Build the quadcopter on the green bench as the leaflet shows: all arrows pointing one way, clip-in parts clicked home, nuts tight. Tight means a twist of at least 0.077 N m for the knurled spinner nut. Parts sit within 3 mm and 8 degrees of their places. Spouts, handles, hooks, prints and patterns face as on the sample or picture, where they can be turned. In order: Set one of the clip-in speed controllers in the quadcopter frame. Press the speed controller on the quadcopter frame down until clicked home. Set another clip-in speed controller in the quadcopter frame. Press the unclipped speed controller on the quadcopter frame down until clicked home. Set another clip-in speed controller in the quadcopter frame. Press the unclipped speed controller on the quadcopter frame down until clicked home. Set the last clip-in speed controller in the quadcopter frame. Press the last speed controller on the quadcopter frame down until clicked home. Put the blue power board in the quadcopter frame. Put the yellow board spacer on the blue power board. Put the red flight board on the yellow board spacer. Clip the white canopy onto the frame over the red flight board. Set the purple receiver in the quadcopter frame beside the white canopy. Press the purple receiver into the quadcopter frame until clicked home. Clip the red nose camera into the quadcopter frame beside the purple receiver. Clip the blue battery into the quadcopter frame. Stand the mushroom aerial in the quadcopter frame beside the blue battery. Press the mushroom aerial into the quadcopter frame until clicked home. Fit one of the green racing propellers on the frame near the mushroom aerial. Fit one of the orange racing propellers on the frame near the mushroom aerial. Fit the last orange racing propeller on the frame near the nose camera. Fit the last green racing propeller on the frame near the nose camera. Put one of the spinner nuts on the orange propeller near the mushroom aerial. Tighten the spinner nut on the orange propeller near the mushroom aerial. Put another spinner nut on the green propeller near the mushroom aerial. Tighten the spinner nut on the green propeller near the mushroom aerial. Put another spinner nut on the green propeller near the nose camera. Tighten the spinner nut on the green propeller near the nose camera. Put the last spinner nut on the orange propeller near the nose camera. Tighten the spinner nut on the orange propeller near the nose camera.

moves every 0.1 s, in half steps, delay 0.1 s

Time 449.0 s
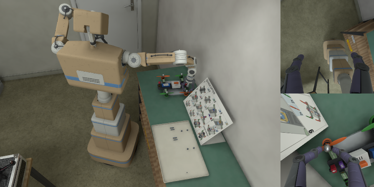C549 R603802520500600500406500533026t500479646i500521646e568695494 L414753610500600500597500476126t500575646i500426647e364663593

R497494498500378500500
R497494498500380500500
R497494498501378498500
R497496498502378501500
R498496496500376500500
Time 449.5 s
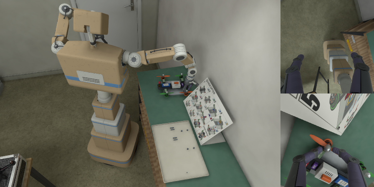C549 R603801520500600500428500430026t500479646i500521646e567689501 L414753611500600500597500476126t500575646i500426647e364663593

R498496496500380500500
R497496498500380500500
R497496498502378501500
R497496498502378501500
R497498498502378501500e496504523
